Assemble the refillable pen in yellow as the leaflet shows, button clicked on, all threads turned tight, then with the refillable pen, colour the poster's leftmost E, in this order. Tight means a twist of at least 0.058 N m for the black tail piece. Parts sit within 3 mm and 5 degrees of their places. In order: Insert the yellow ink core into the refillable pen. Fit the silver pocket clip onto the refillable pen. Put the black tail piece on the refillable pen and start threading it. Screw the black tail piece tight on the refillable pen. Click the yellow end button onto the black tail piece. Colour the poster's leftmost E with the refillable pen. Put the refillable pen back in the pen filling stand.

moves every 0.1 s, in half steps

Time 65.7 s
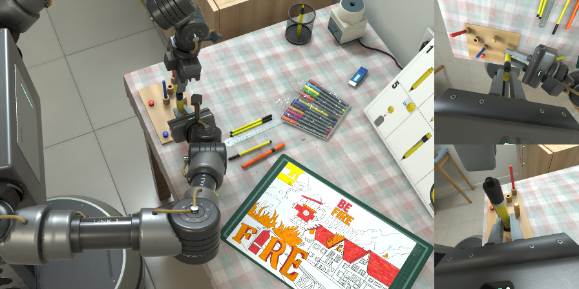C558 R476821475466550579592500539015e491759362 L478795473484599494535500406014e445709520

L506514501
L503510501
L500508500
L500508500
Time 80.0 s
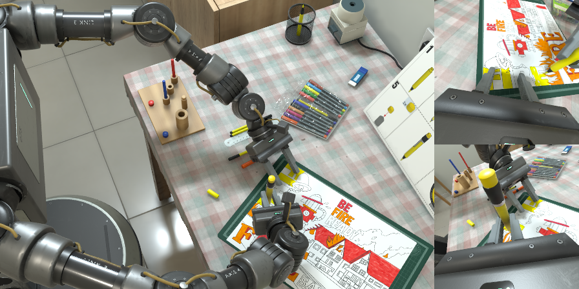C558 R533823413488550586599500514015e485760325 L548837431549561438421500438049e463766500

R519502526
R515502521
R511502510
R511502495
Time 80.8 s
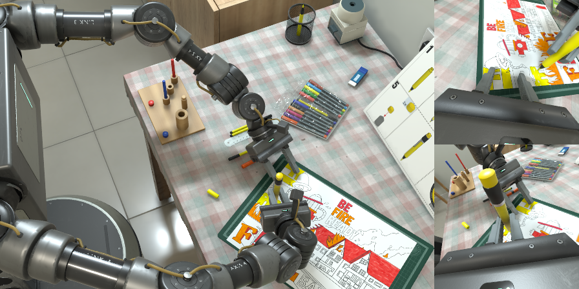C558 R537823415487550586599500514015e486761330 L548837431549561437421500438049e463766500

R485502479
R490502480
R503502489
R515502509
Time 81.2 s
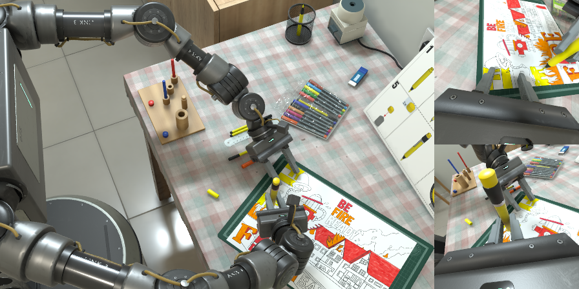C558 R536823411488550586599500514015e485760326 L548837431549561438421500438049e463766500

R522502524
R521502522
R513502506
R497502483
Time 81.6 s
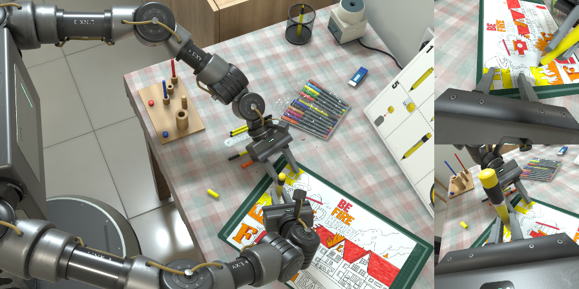C558 R539823414487550586599500515015e487761331 L548837431549561437421500438049e463766500

R485502472
R484502477
hold
hold
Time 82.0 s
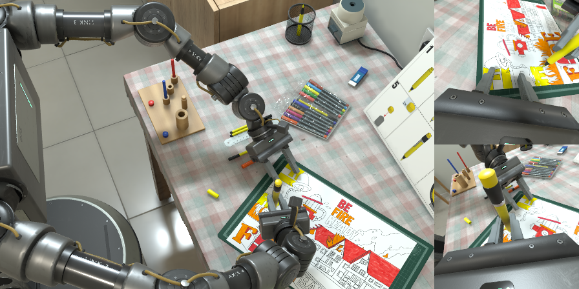C558 R537823410488550586599500514015e485760326 L548837431549561438421500438049e463766500

hold
R500496500
R501492502
R502490518
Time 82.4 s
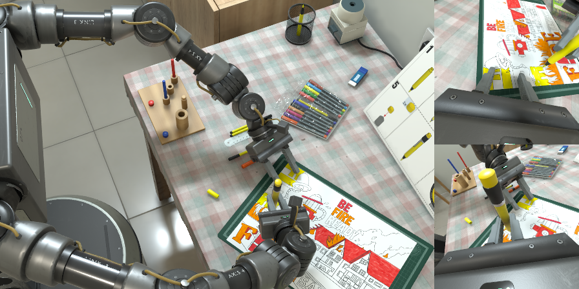C558 R537822410488550586599500514015e485760326 L548837431549561437421500438049e463766500

R504494537
R504500549
R505504546
R502506529
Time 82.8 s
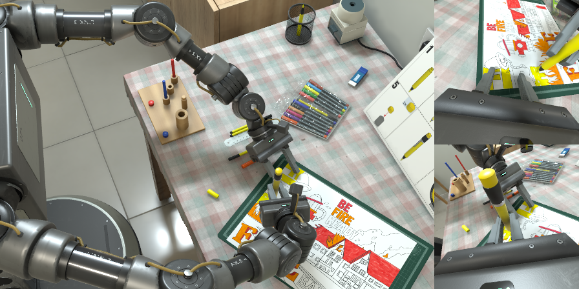C558 R537822419487550586599500515015e487761332 L548837431549561437421500438049e463766500

R502508511
hold
R500504500
R493502504e500488500
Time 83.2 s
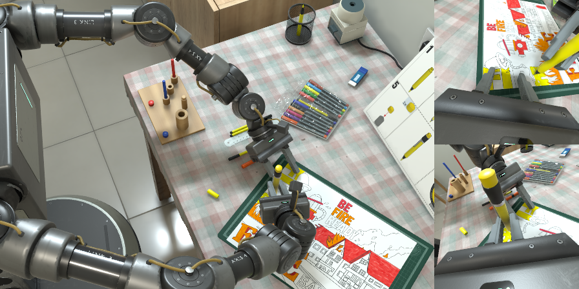C558 R537823420488550586599500514015e487762333 L548837431549561437421500438049e463766500

R488502507e501492497
R487502510
R489500509
R491496505
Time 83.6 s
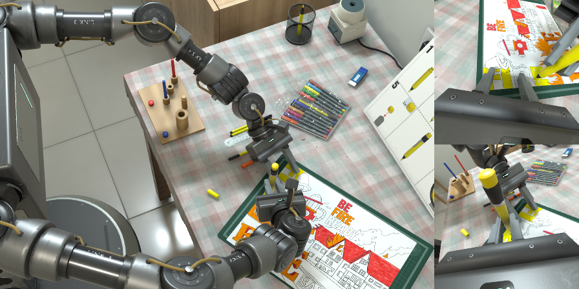C558 R535823421488550586599500514015e487760332 L548837431549561437421500438049e463766500

R497492502
R498492497
R494494494
R491500494
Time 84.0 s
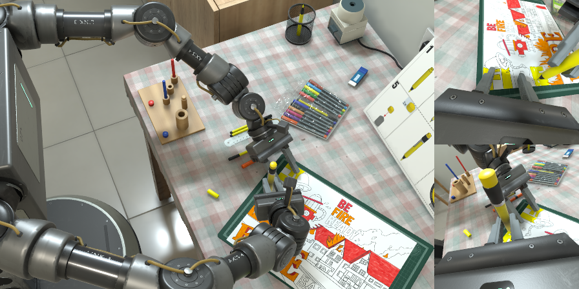C558 R534822421488550586599500514015e487759331 L548837431549561437421500438049e463766500

R492504495
R496508498
R499510498
hold
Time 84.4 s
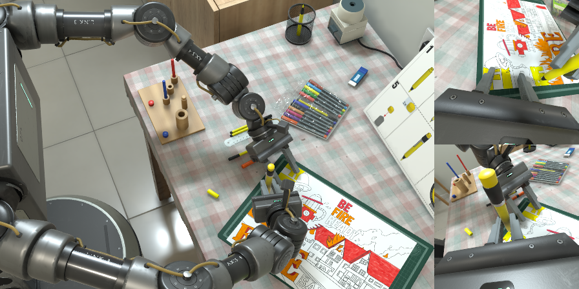C558 R533823420488550586599500514015e486760330 L548837431549561437421500438049e463766500

hold
R498502501
R497500502
R497496502
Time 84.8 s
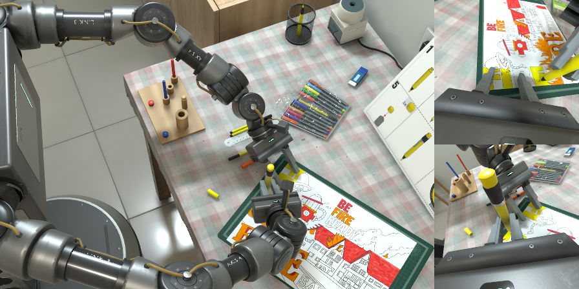C558 R533823420488550586599500514015e486760330 L548837431549561437421500438049e463766500

R500492500
R514492492
R526494484
R533500482
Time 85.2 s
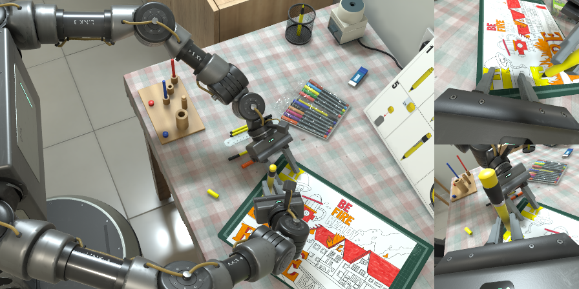C558 R535821419488550586599500514015e486759330 L548837431549561437421500438049e463766500

R532504483
R520508487
R510508494
hold
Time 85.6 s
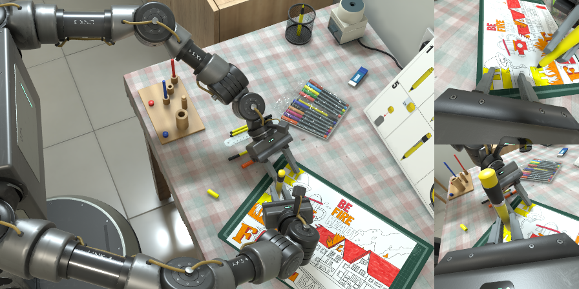C558 R539823416488550586599500514015e487761332 L548837431549561437421500438049e463766500

R501504502
R502502499
R503502498
hold
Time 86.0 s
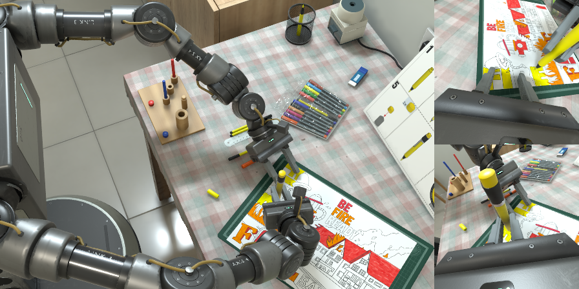C558 R539823416488550586599500514015e487761332 L548837431549561437421500438049e463766500

hold
hold
L500480500
L500454500
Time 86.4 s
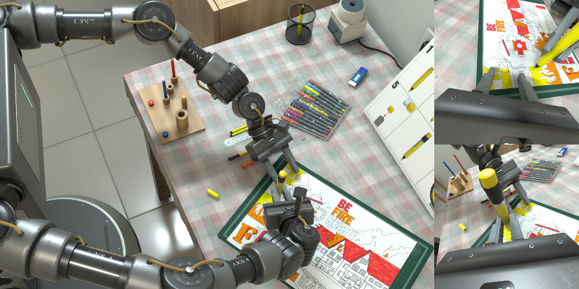C558 R540823416487550586599500514015e487761333 L548835431549561438421500438049e463766500

L500420500
L497408499
L500398500
R500498500 L500400500
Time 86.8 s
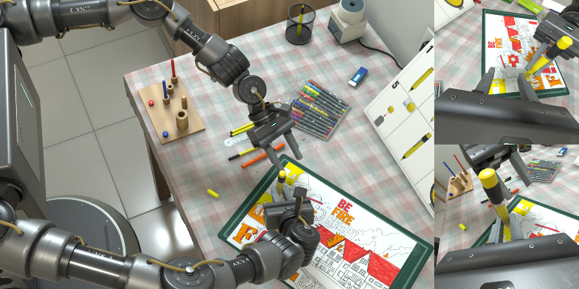C558 R540823416488550586599500514015e487761333 L548816431549561438421500438049e463753504

R497482502 L500400500
R490464511499498498500 L500400500
R468452529499496498500 L500404500
R448450549498492501500 L497410499
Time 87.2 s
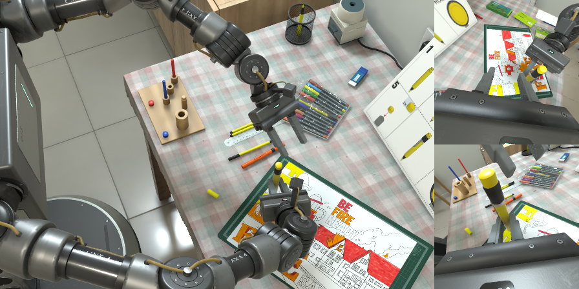C558 R535816420486550585599500516015e487757331 L548797431549561438421500438049e461739506

R435454562498492501500e499460498 L498428501
R429462567500490500500e500460504 L500448500
R424468571500490500500 L500472500
R423468573500490500500
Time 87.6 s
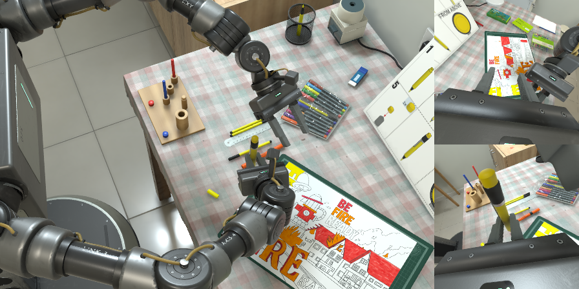C558 R521809433481551584598500522015e487749332 L548787431549561438421500438049e459732506

R420472573500490500500
R421474574500490500500
R421478574500490500500
R421478574500492500500
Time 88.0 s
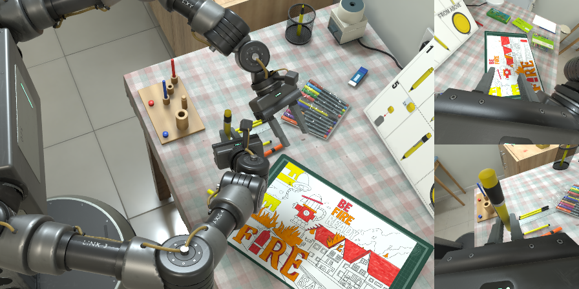C558 R505804448475551582596500529015e488746337 L548788431549561438421500438049e459732506

R420482573500492500500e507484542
R419484574500490500500e508486551 L500500500
R421488574501490502500e509494556
R421490574501490502500e508500559
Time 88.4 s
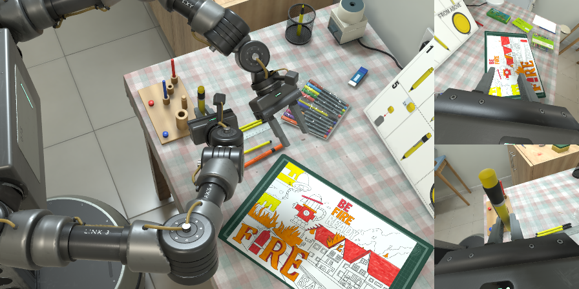C558 R490801463470551581594500534015e489744347 L548788431549561438421500438049e459732506

R425498570503492501500e506502560
R433506563502492499500 L500500500
R454516543
R473520524500496500500
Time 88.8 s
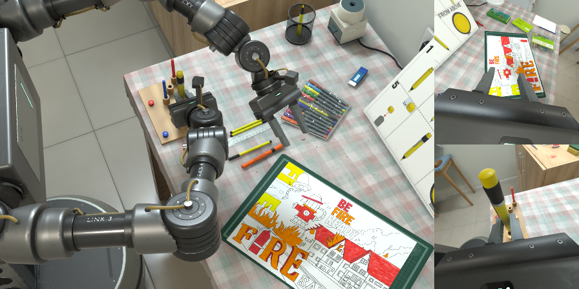C558 R478803474467550580592500539015e490745358 L548788431549561438421500438049e459732506

R489518509
hold
R498502501
hold
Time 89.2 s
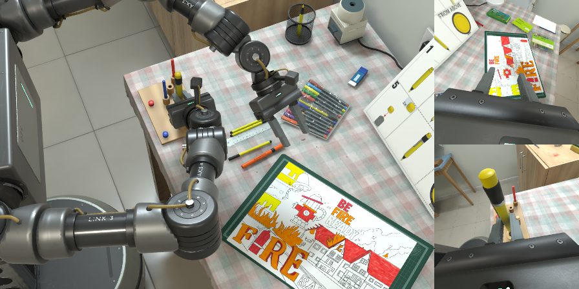C558 R477804475466550579592500539015e491747360 L548788431549561438421500438049e459732506

hold
hold
R500518500
R500536500
R500546500
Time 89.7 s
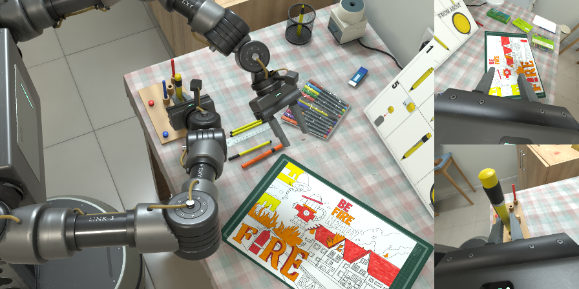C558 R477808475466550579592500540015e491749360 L548788431549561438421500438049e459732506

R500542500
R499536498
R499528498
R500528500
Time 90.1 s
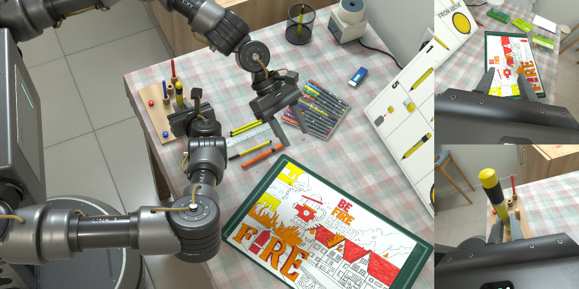C558 R477815475466550579592500540015e491755361 L548788431549561438421500438049e459732506

R500530500
R500526500e501514506
R500518500e501508506
R500510500e500504504
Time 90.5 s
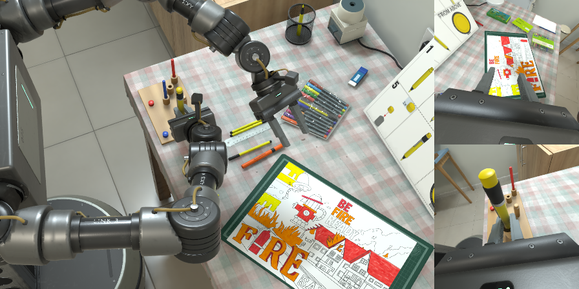C558 R477820475466550579592500539015e491758362 L548788431549561438421500438049e459733506

Re500504500
hold
hold
hold
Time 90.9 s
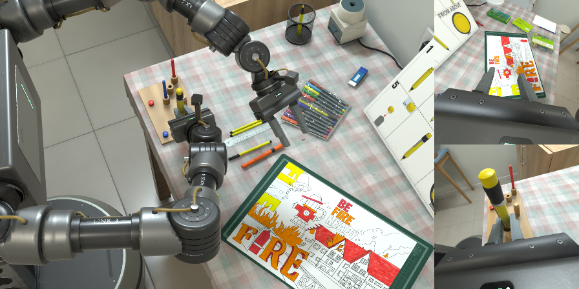C558 R477821475466550579592500539015e491758362 L548788431549561438421500438049e459733506

hold
R500500500500500500521
hold
hold
hold
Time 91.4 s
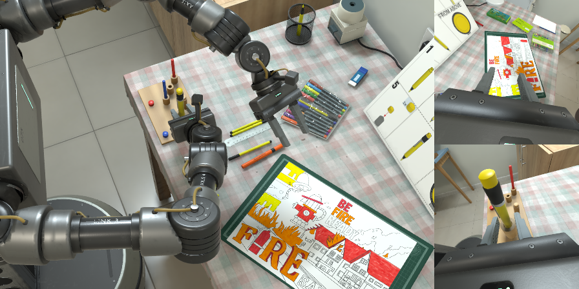C558 R477821475466550579592500539036e491758362 L548788431549561438421500438049e459733506

R500498496
R509494476
R519488451
R527484434e498480440
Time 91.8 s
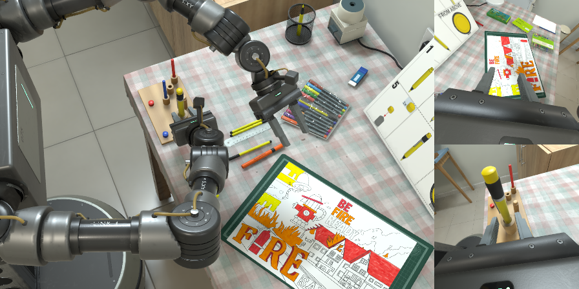C558 R478820470466550579592500539036e491757357 L548788431549561438421500438049e459733506

R529484433e496478441
R521488447e497480453
R514492466
R507496484
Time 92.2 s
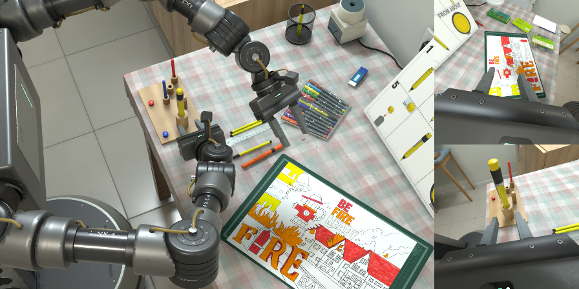C558 R483817459466550580592500539036e490754348 L548788431549561438421500438049e459733506

R503498493
hold
hold
hold
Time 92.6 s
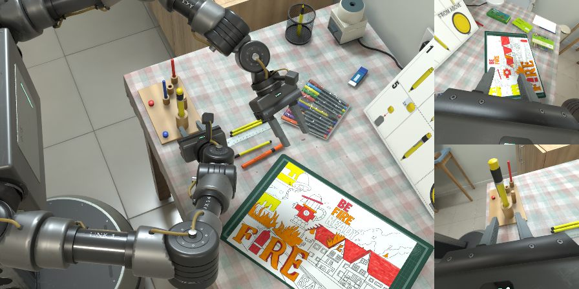C558 R483817459466550579592500539036e490753347 L548788431549561438421500438049e459732506

hold
hold
hold
R500500500
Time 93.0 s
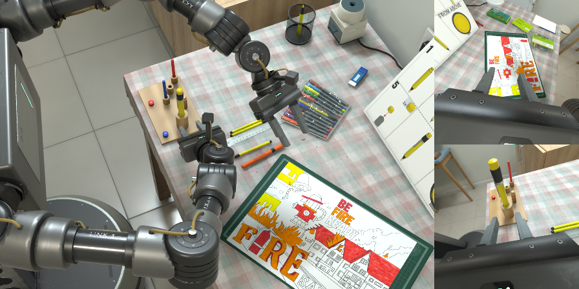C558 R483817459466550579592500539036e490753347 L548788431549561438421500438049e459732506

hold
hold
hold
hold
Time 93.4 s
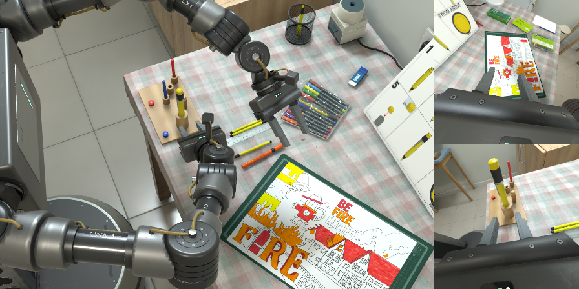C558 R483817459466550579592500539036e490753347 L548788431549561438421500438049e459732506

done
